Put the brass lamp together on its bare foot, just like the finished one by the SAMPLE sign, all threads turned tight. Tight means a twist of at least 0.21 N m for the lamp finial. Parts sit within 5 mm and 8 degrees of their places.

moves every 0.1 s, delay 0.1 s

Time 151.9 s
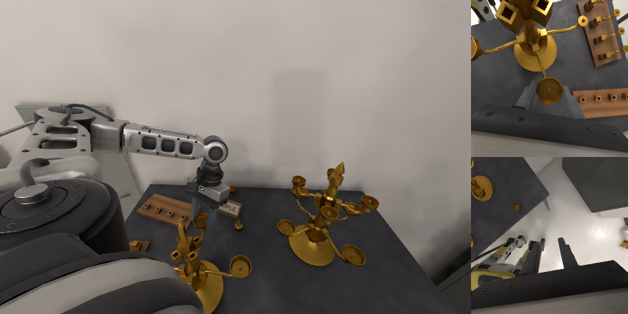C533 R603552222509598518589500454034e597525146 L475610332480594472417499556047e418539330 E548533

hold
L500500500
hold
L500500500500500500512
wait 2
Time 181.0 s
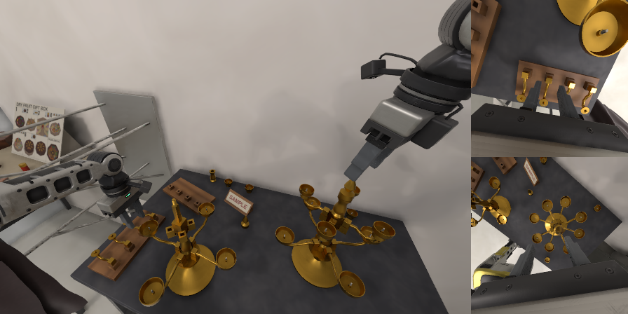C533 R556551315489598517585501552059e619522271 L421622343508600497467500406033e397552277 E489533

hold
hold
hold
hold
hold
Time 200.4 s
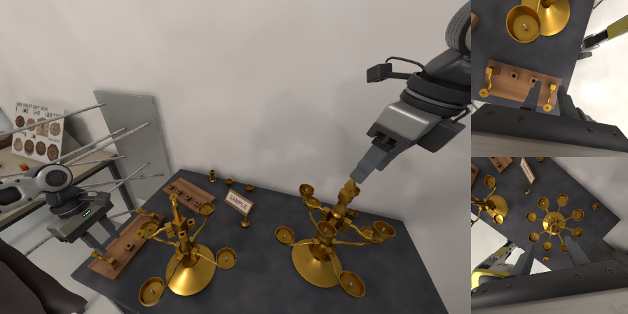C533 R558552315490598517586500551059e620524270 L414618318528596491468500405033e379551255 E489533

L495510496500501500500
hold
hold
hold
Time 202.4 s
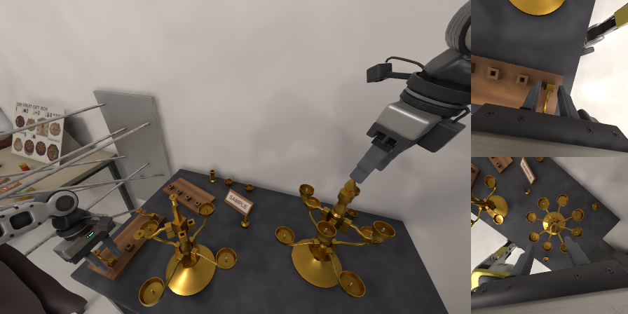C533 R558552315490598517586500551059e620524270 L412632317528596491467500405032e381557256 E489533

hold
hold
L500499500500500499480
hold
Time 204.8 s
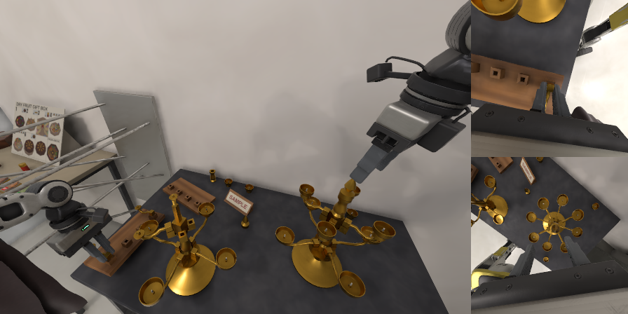C533 R558552315490598517586500551059e620524269 L412625317527596491467500405013e380553255 E489533

L501505500
L500504500
L500504500501500501500
L500504500
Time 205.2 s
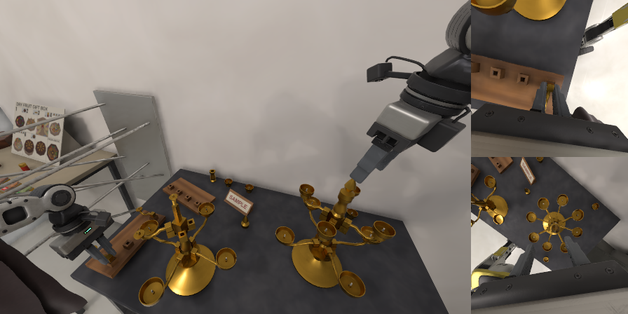C533 R558552315490598517586500551059e620524269 L412628317526596491467500406013e380554255 E489533

L500505500
L500505501
L500505501501500501500
L499505500
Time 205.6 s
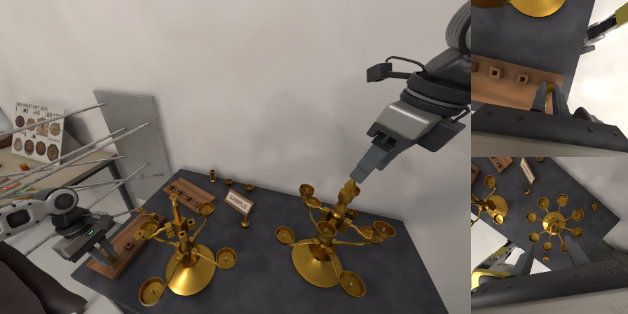C533 R558552315490598517586500551059e620524270 L413630317525596492467501406013e380555255 E489533

L499505499
hold
hold
hold
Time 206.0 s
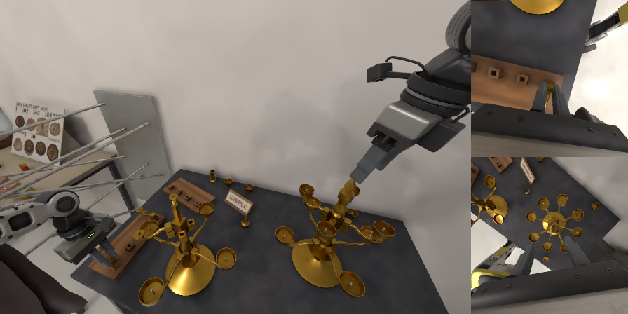C533 R557552315490598517586500551059e620524270 L412632317525597493467501406013e380556255 E489533

L500501499499500500500
L500501499499500499500
L500500499499500500500
L500498499500500502500
L500497500500500501500
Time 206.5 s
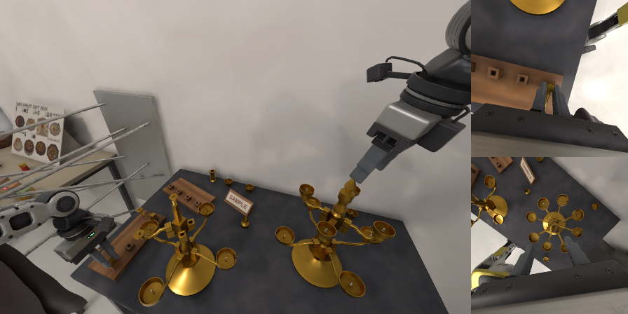C533 R558552315490598517586500551059e620524269 L413632317525597492467501405013e381556255 E489533

L500497500499500499500
L500497500500500499500
L500497500501500501500
L500496500500500501500
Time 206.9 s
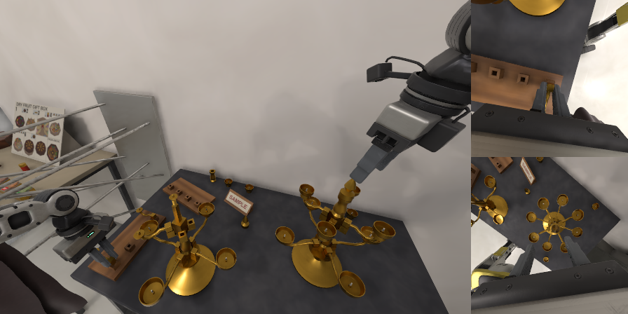C533 R558552315490598517586500551059e620524270 L413630317524597492467501405013e380555255 E489533

L500497500499500499500
L501497500500500499500
L501497500501500501500
L500497500500500501500
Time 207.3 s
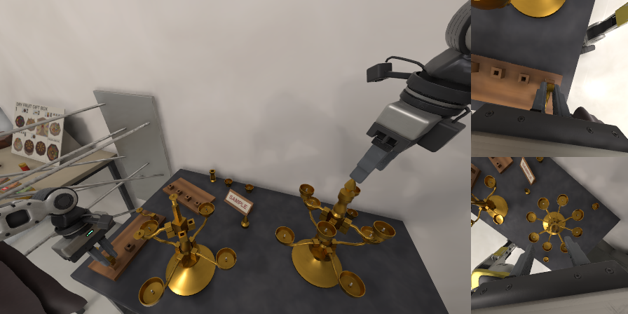C533 R558552315490598517586500551059e620524269 L413629317525597492467501405013e380555255 E489533

L500497500499500499500
L500496500
L500495500
L500494500501500501500
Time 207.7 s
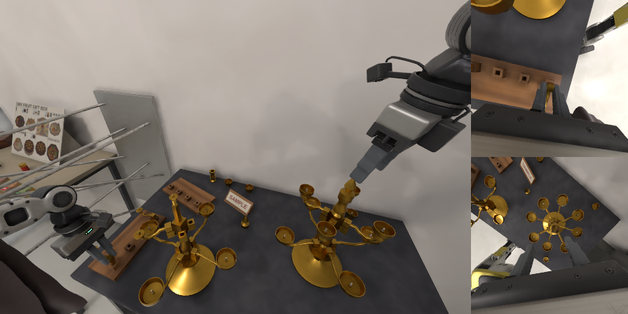C533 R558552315490598517586500551059e620524270 L413628317525596492467500405013e380554255 E489533

L500492500
L500491500500500500500
L500491500
L500495500499500500500
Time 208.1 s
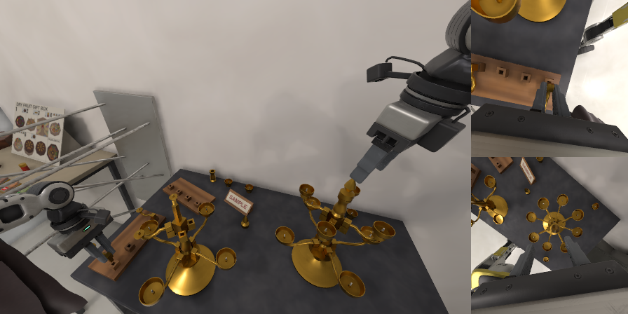C533 R558552315490598517586500551059e620524270 L413624317524597492467500405013e379553254 E489533

hold
L500500500
hold
L502498499500499500500
L509488492500494500500
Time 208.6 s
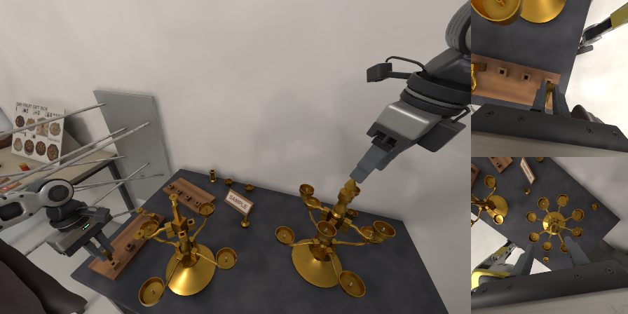C533 R558552315490598517586500551059e620524270 L413624317524597491467500405013e379553255 E489533

L516478485500486500500
L523473479500477500500
L527473476500470500500e488486477
L526475477500467500500e490488478
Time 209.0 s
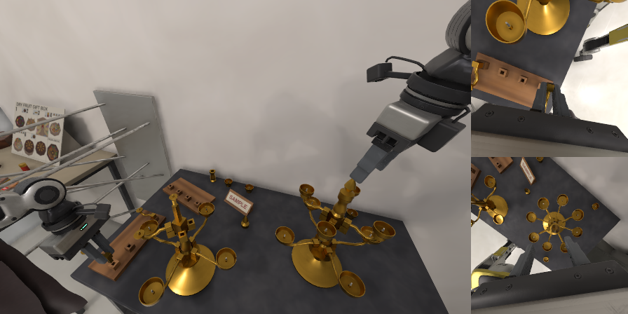C533 R558552315490598517586500551059e620524270 L421614310525597499493500400013e374548246 E489533

L525478479500465499500e493490482
L524479482500465499500
L523479486499465499500
L523479489499465499500
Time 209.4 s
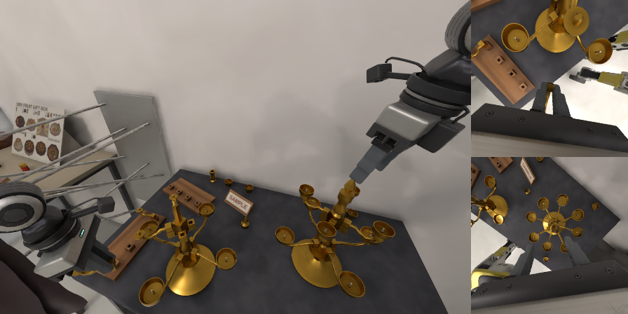C533 R558552315490598517586500551059e620524270 L430606302523597511538501408013e372545240 E489533

L524480492500465500500
L525479495500465500500
L525479497500465499500
L525479500500465499500e515495535
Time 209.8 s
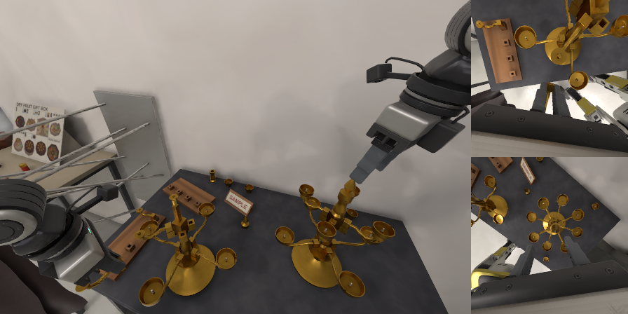C533 R558552315490598517586500551059e620524270 L442595298514597522583501445013e375544248 E489533

L526479503500465500500e519492542
L528478506499465500500e526491547
L529478509499465499500e532489547
L531481512500466499500
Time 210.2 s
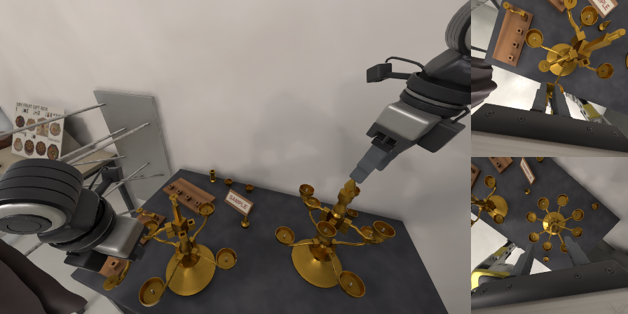C533 R558552315490598517586500551059e620524270 L452587299503597526599501487013e382541262 E489533

L532486515500469500500
L527495520500476500500
L520505521500482500500
L512511517501490499500
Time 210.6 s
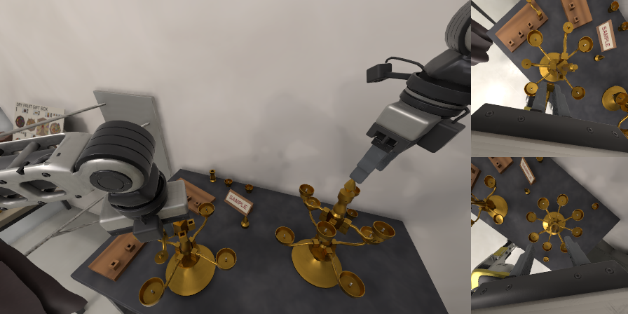C533 R557552315490598517586500551059e620524269 L465581306491597524595501532013e399537280 E489533

L508511512501497499500
L504507506
L501502502500500500500
hold
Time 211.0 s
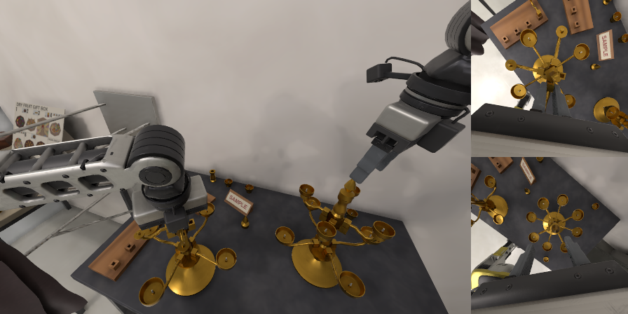C533 R558552315490598517586500551059e620524270 L469585311490597524591500541013e404540283 E489533

hold
hold
L500500500
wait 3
L500501500501500501500
L500503499503500502500
L501504499505499502500
L501504499
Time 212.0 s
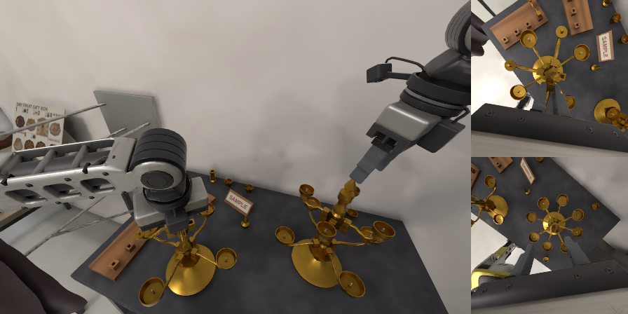C533 R558552315490598517586500551059e620524269 L469586311488596526591500541013e405540284 E489533

L500504500501500500500
L500506500
L500508500
L499511500497500499500
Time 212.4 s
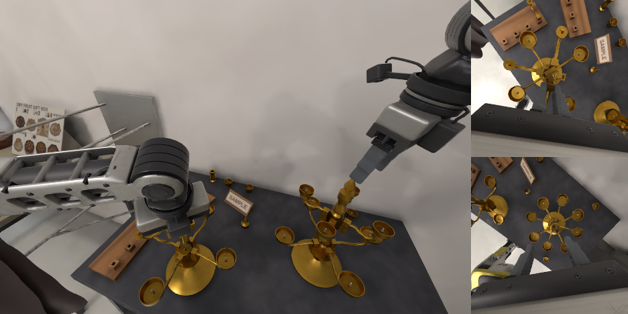C533 R557552315490598517586500551059e620524270 L469587311487595530591499541013e405540284 E489533

L499513501
L500500501500500500500
hold
hold
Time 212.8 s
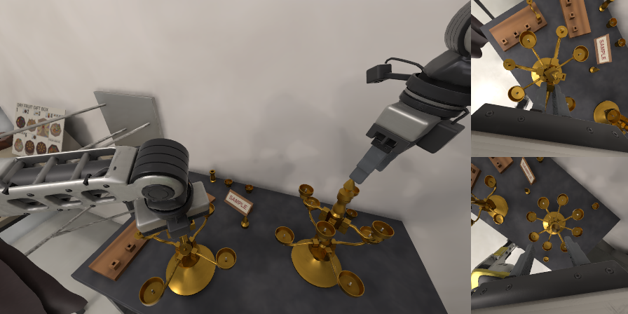C533 R558552315490598517586500551059e620524269 L469587311487594530591499541013e405540284 E489533

hold
hold
hold
L499497500496500499500
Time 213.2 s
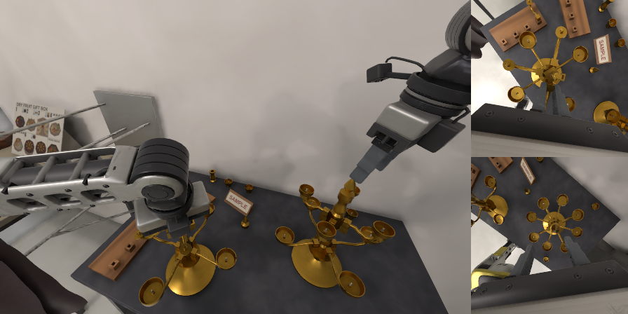C533 R558552315490598517586500551059e620524270 L469587311487595530591499541013e405540284 E489533

L499495500493501498500
hold
L500498500499500499500
hold
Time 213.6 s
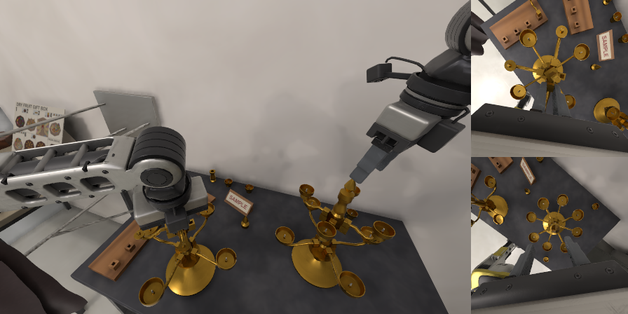C533 R558552315490598517586500551059e620524269 L469586311489597524591500541013e405540284 E489533

hold
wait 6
L501502500501500501500
L501503499503500502500
L501504498
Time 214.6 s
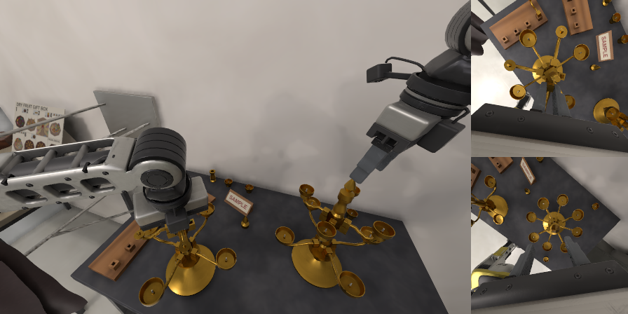C533 R558552315490598517586500551059e620524270 L469586311489596525591500541013e405540284 E489533

L501505499
L500506500
L500505500499500500500
L500505500
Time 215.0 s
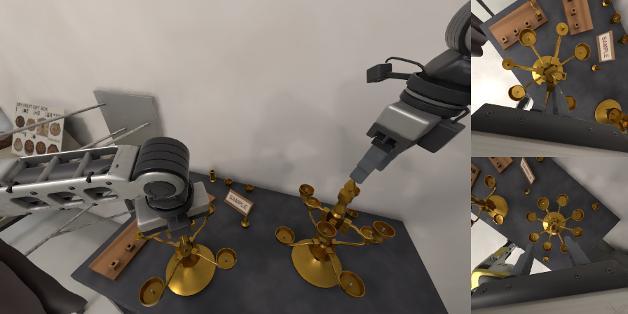C533 R558552315490598517586500551059e620524270 L469588311488596526591500541013e405541284 E489533

L500506500498500499500
L500506501
L500505501499500499500
L500503500
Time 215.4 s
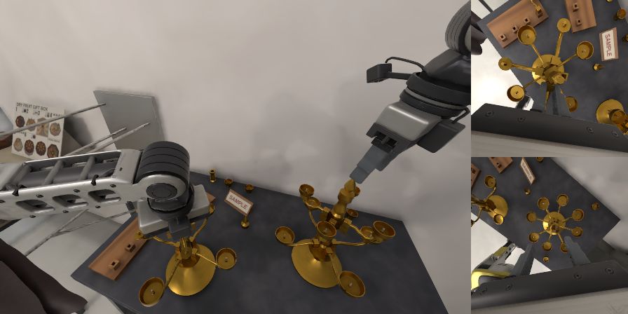C533 R558552315490598517586500551059e620524270 L469591311489596524591500541013e405543284 E489533

hold
hold
L500501500500500500511
hold
hold
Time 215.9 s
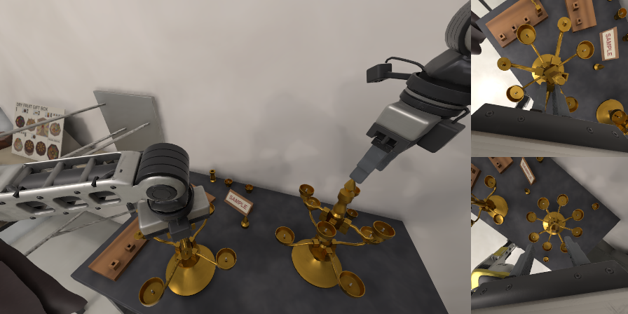C533 R558552315490598517586500551059e620524270 L469591311489596524591500541024e405543283 E489533

hold
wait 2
L494485495
L486470489499501500500
L476466485499505500500
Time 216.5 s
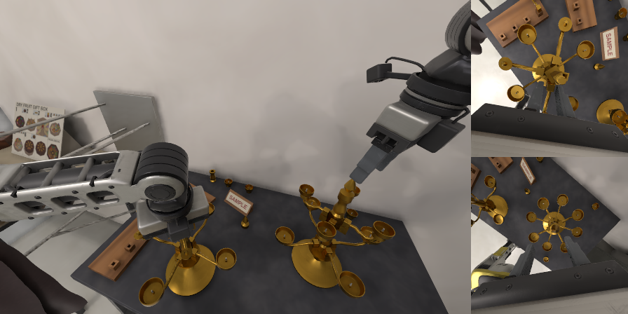C533 R557552315490598517586500551059e620524269 L467587310489596524591500541024e402540282 E489533

L467469484499509500500
L461472483499511500500e462485466
L458475483498513500500
L457476483497514500500
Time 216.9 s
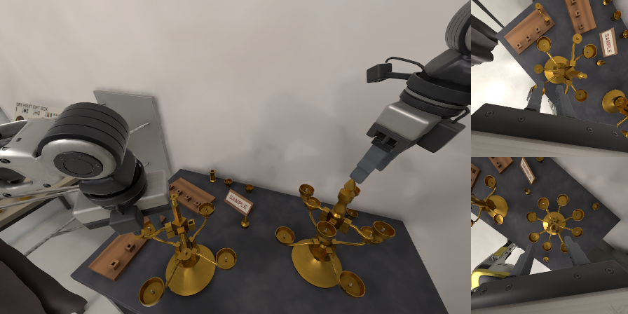C533 R558551315490598517586500551059e620524270 L453573302493597524596500528024e386534268 E489533

L457476483498515500500
L457477483498515500500
L457478484498515500500
L458478484498514500500
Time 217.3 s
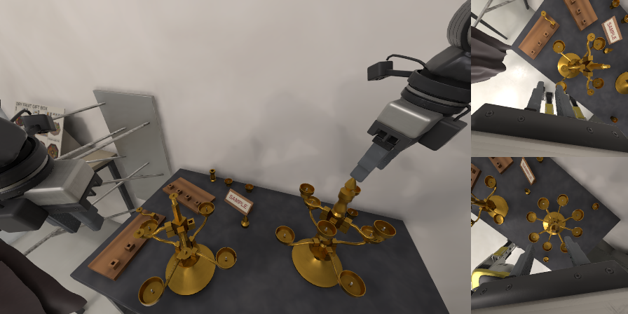C533 R558551315490598517586500551059e620523270 L436564296498597523600500508024e376532252 E489533

L460479485498512500500e488496458
L465482487498509501500
L471485489499507501500
L477488491499505501500
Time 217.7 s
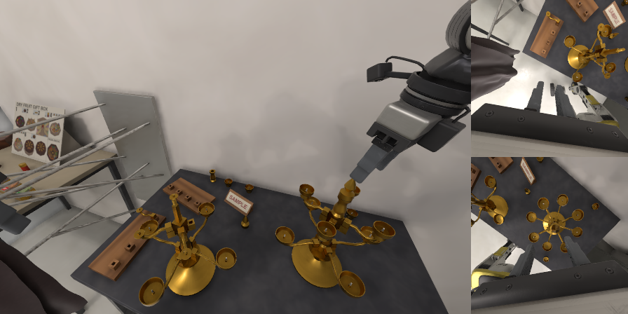C533 R558552315490598517586500551059e620524270 L419555290502598520599500490024e370532234 E489533

L483491493499503501500
L491495497
L497499500500500500500
hold
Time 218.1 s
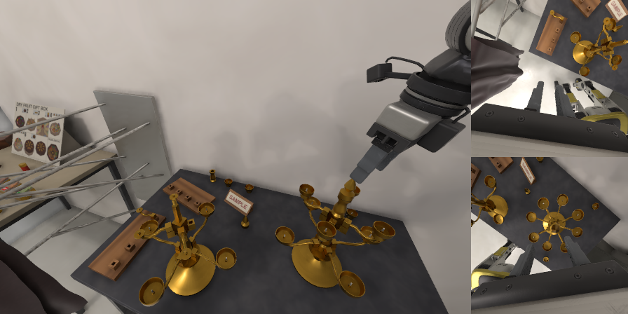C533 R558552315490598517586500551059e620524270 L412551287503598519599500484024e369532228 E489533

hold
B500500499
B500500492
B500500480
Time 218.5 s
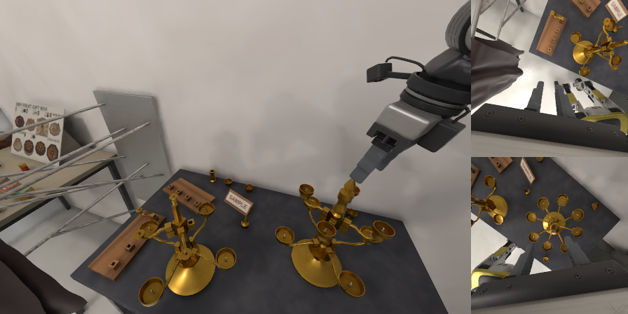C533 R558552315490598517586500551059e620524270 L411551287503598519599500485024e369532227 E489533

B500500465
R501500500 B500500452
L501499500 B500500442
R501500499 B500500435
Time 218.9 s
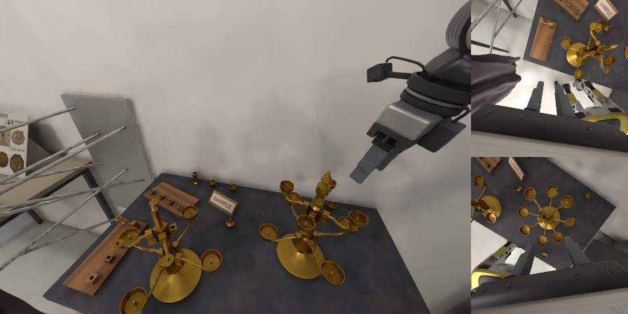C533 R558552315490598517586500551059e619524272 L411551287503598519599500485024e369532224 E489533

L501500501 B500500430
B500500428
B500500429
B500500434
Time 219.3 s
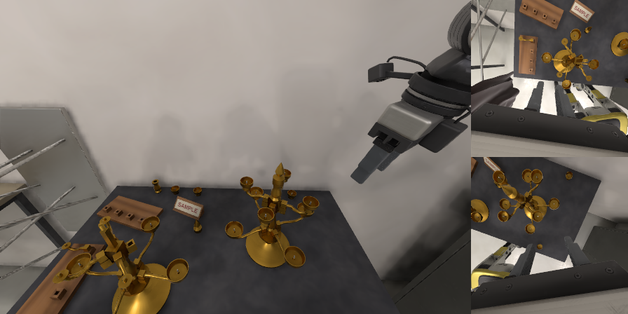C533 R558552315489598517586500551059e619524272 L412551287503598519599500485024e369532224 E489533

R500500500 B500500442
B500500453
L499500499 B500500466
R499500500 B500500479
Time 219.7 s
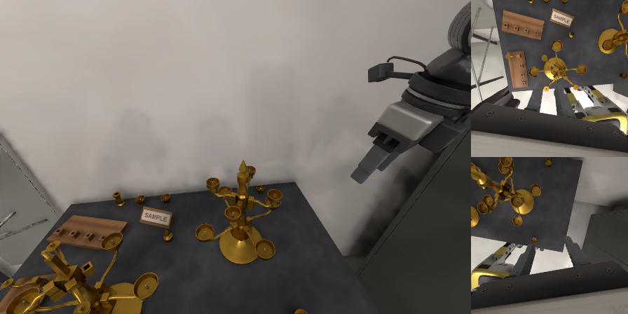C533 R558552315489598517586500551059e620524271 L412551287503598519599500485024e369532226 E489533

hold
R499500501 L499500499
hold
L500500500
